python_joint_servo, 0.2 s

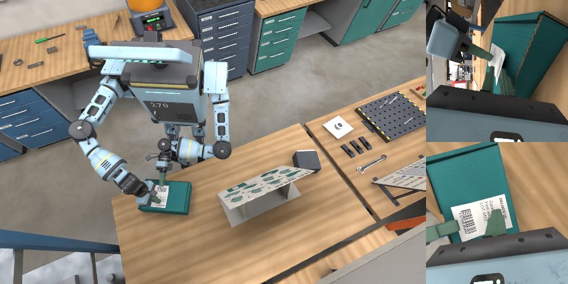R joints 100 17 -111 76 102 -47 -35, 542 -12 96, 13 38 -92, 99 -3 12, 0. L joints 57 13 -89 108 -20 -96 -3, 454 -9 100, 93 2 -38, -38 0 -93, 13. Torso joints 508. Base. Camera 766 335 1151, -49 -8 -87, -10 99 -4
right.servo_j([1.745, 0.297, -1.932, 1.334, 1.784, -0.823, -0.609])
right.gripper.move(0.000)
left.servo_j([1.003, 0.222, -1.557, 1.885, -0.355, -1.668, -0.046])
left.gripper.move(0.013)
torso.move(0.508)
base.move(0.000, 0.000, 0.000)

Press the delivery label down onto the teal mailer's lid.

right.servo_j([1.738, 0.293, -1.934, 1.326, 1.782, -0.819, -0.613])
left.servo_j([1.006, 0.221, -1.579, 1.917, -0.359, -1.707, -0.039])
